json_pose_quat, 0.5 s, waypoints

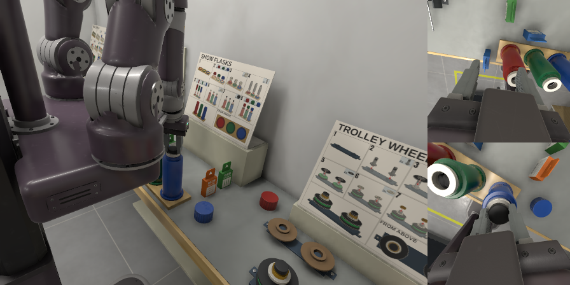R 290 9 212, 16 14 -98, 64 -77 0, 34. L 356 280 272, -1 0 -100, 0 -100 0, 62. Base. Camera -94 -564 598, 63 63 -46, 74 -66 10
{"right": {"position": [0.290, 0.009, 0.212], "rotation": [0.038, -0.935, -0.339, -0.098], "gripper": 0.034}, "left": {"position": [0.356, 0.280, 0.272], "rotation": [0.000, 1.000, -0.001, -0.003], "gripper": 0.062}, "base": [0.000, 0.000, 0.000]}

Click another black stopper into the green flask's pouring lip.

{"right": {"position": [0.290, 0.007, 0.216], "rotation": [0.036, -0.936, -0.338, -0.095], "gripper": 0.050}, "left": {"position": [0.355, 0.280, 0.272]}}
